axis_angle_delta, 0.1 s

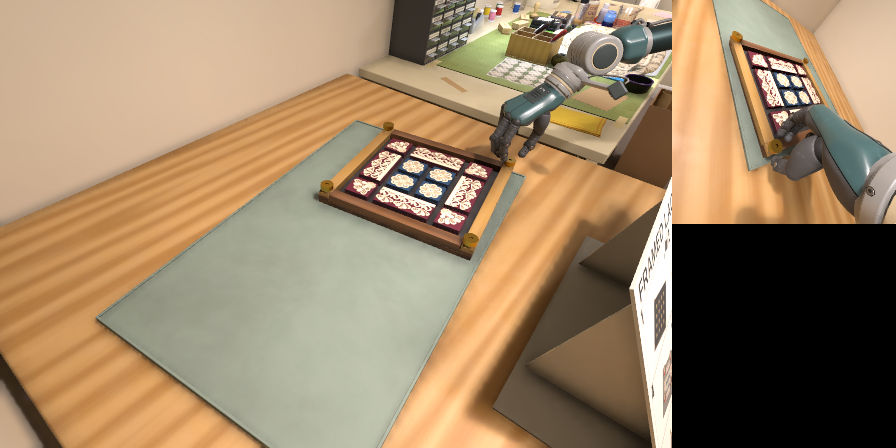R 468 -232 64, 3 2 -100, 66 75 3, 32, tips 15 24 124, 24 71 125, 6 71 125, -10 40 65, -21 39 58. Base. Camera 365 607 522, 40 -63 -66, -83 -56 3

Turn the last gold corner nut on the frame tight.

position: 0.0 0.1 0.1; rotation: 0.03 0.01 1.00 18.2; gripper: 3.2; thumb: 0.0 0.0 0.0; index: 0.0 0.0 0.0; middle: 0.0 0.0 0.0; ring: 0.0 0.0 0.1; little: 0.0 0.0 0.1
base: 0.0 0.0 0.0
